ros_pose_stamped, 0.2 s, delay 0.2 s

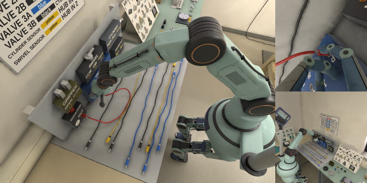R 642 123 81, 41 -2 -91, 91 -4 41, 18, tips 0 28 100, 11 -2 141, -11 0 141. Base. Camera 312 435 787, 17 -49 -86, -94 -34 1
pose: {position: {x: 0.6419, y: 0.1227, z: 0.0812}, orientation: {x: 0.707, y: 0.676, z: 0.142, w: 0.151}}
gripper: {position: 0.0176}
thumb: {thumb_x: 0.0000, thumb_y: 0.0279, thumb_z: 0.1005}
index: {index_x: 0.0114, index_y: -0.0018, index_z: 0.1415}
middle: {middle_x: -0.0110, middle_y: 0.0003, middle_z: 0.1411}
base: {forward: 0.0000, left: 0.0000, turn_left: 0.000}

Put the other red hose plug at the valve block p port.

pose: {position: {x: 0.6398, y: 0.1225, z: 0.0813}, orientation: {x: 0.705, y: 0.675, z: 0.147, w: 0.158}}
gripper: {position: 0.0108}
thumb: {thumb_x: 0.0000, thumb_y: 0.0280, thumb_z: 0.1013}
index: {index_x: 0.0114, index_y: 0.0023, index_z: 0.1394}
middle: {middle_x: -0.0114, middle_y: 0.0043, middle_z: 0.1389}
base: {forward: 0.0002, left: 0.0000, turn_left: 0.000}
